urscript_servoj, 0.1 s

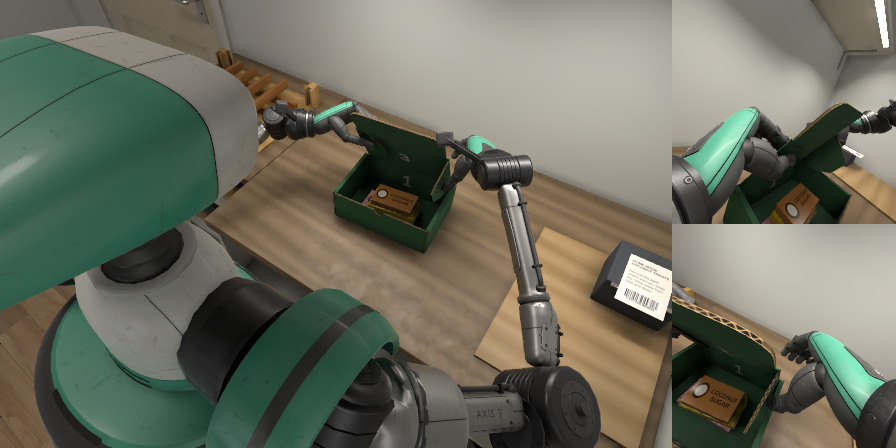R joints 50 42 -41 100 55 -56 36, 587 -104 1006, 9 44 -89, 97 17 18, 68, tips 15 5 124, 21 88 126, 4 88 126, -12 89 122, -27 90 109. L joints 28 31 -20 92 110 -41 -12, 556 69 1034, 0 -94 -34, -88 16 -44, 3, tips 16 -31 124, 21 -49 125, 4 -49 125, -12 -48 122, -27 -49 109. Torso joints 292. Base. Camera -38 -303 1610, 48 40 -78, 60 -80 -5
servoj([0.8651, 0.7288, -0.7194, 1.7490, 0.9668, -0.9703, 0.6327]) # right
rq_move(75) # right
set_thumb([0.015, 0.005, 0.124]) # right
set_index([0.021, 0.088, 0.126]) # right
set_middle([0.004, 0.088, 0.126]) # right
set_ring([-0.012, 0.089, 0.122]) # right
set_little([-0.027, 0.090, 0.109]) # right
servoj([0.4815, 0.5342, -0.3525, 1.6041, 1.9121, -0.7199, -0.2152]) # left
rq_move(248) # left
set_thumb([0.016, -0.031, 0.124]) # left
set_index([0.021, -0.049, 0.125]) # left
set_middle([0.004, -0.049, 0.125]) # left
set_ring([-0.012, -0.048, 0.122]) # left
set_little([-0.027, -0.049, 0.109]) # left
set_torso([0.292])
set_base([0.000, 0.000, 0.0000])

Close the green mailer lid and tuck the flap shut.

servoj([0.8390, 0.7475, -0.7178, 1.7729, 0.9614, -0.9564, 0.6411]) # right
set_thumb([0.016, 0.006, 0.125]) # right
set_middle([0.004, 0.088, 0.125]) # right
set_ring([-0.013, 0.089, 0.122]) # right
servoj([0.4103, 0.4845, -0.2941, 1.6228, 1.9497, -0.7449, -0.4166]) # left
rq_move(255) # left
set_thumb([0.018, -0.063, 0.110]) # left
set_index([0.019, -0.031, 0.116]) # left
set_middle([0.005, -0.040, 0.120]) # left
set_ring([-0.012, -0.046, 0.121]) # left
set_base([0.000, 0.000, 0.0001])
